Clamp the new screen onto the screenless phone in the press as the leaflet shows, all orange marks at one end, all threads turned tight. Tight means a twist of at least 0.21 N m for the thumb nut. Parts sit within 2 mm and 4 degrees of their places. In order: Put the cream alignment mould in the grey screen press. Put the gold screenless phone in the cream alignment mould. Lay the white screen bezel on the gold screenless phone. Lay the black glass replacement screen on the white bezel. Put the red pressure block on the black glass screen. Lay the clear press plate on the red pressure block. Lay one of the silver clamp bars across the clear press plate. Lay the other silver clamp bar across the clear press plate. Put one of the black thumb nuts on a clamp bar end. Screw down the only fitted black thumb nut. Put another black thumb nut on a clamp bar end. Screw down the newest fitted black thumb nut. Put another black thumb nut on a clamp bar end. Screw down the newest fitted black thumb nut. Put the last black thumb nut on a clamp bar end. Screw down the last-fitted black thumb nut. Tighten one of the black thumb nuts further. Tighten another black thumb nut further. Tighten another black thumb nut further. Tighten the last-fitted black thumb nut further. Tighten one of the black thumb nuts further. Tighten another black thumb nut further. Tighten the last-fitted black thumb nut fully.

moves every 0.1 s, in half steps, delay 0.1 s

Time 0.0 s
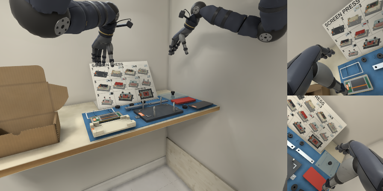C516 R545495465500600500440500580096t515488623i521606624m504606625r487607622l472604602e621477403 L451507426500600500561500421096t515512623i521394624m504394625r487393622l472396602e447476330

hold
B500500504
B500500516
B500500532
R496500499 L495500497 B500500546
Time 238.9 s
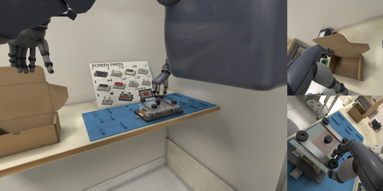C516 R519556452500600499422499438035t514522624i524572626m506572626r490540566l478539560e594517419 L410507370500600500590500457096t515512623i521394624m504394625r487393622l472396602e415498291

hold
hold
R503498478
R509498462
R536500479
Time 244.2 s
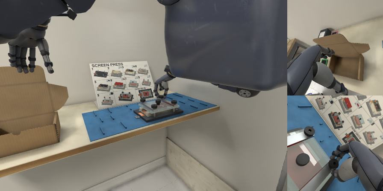C516 R520556451500600499432500573019t511529624i525563625m506564625r490543556l478542551e602534397 L410507370500600500590500457096t515512623i521394624m504394625r487393622l472396602e415498291

R502498504500518500500
hold
Ri496486495
R501498503501506498500
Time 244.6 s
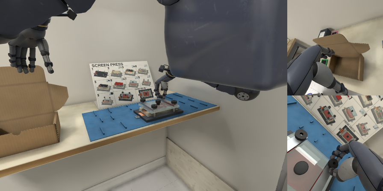C516 R520556452500600499438500578019t513529624i525563625m506563625r490543556l478542551e601535396 L410507370500600500590500456096t515512623i521394624m504394625r487393622l472396602e415498291

R501498503501536498500
R502498501500566500500
R502498501500580500500t510530488i496485495
R502498501501578498500e433510481
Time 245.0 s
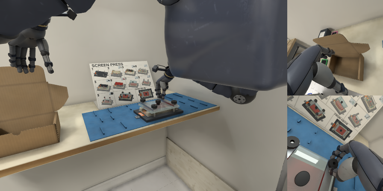C516 R520556452499600499474501597020t513529624i525564625m505563625r490543556l478542551e591539391 L410507370500600500590500457096t515512623i521394624m504394625r487393622l472396602e415498291

R502498501501550498500
hold
hold
hold
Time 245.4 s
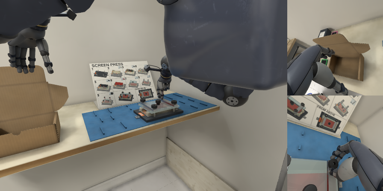C516 R520556451499600499495501600020t513529624i524564625m505563625r490543556l478542551e586539390 L410507370500600500590500456096t515512623i521394624m504394625r487393622l472396602e415498291

R502498501501534498500e485490519
R502498501501568498500t512530488
R502498501500578500500e430492501
R503498499500574500500
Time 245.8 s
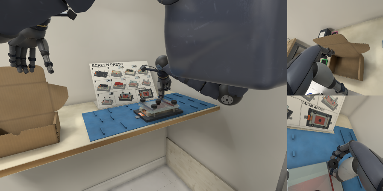C516 R520556451499600500534500594020t514529624i524563625m505563625r490543556l478542551e577538391 L410507370500600500590500457096t515512623i521394624m504394625r487393622l472396602e415498291

R503498499499546497500
R503498499499518497500
R503498499500504500500
hold
